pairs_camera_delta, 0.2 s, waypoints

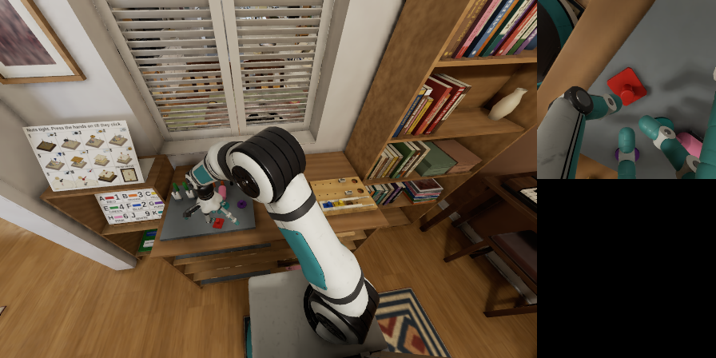R -241 160 808, 0 67 74, 12 -74 66, 27, tips 0 -21 147, 113 -37 129, 13 17 147, -12 18 147, -112 -37 129. Base. Head -8 48. Camera 814, 0 -67 -74

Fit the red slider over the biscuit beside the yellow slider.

position x=+0 y=+8 z=+10 grip=+1 index index_x=+0 index_y=+0 index_z=+0 middle middle_x=+1 middle_y=+1 middle_z=+0 ring ring_x=+0 ring_y=-1 ring_z=+0 little little_x=+0 little_y=+0 little_z=+0 | base forward=+0 left=+0 turn_left=+0.0
